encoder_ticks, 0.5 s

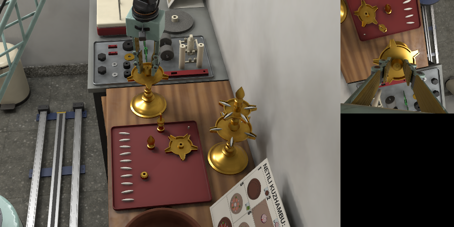R joints 40 43 96 0 41 160, 660 -527 211, 0 0 -100, 35 94 0, 39. Torso joints 220. Camera -563 -461 1283, 67 -9 -74, -11 -99 2
2502,2537,3138,2050,2515,3874,39,220

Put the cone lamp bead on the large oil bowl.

2502,2539,3138,2049,2512,3875,52,220
